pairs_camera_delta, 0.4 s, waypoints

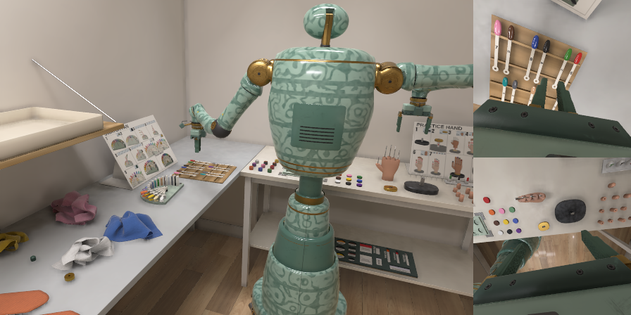R 821 -127 1551, -2 95 32, 97 10 -21, 110. L -211 -43 1807, -3 94 33, 18 -32 93, 20. Base. Camera 654, 2 -95 -32

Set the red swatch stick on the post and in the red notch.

R: position x=+0 y=+0 z=+0 | L: position x=+18 y=+30 z=+65 rotation rx=+0.4 ry=+5.9 rz=+1.9
